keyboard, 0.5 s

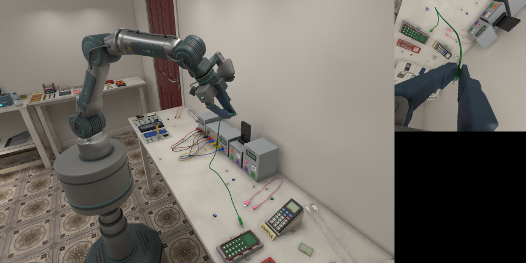R 98 317 721, 50 86 12, 52 -41 75, 8. Base. Camera 776, -2 47 88, 100 5 0

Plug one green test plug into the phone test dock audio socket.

> a88 f24 w104 k9 q33 j5 x1
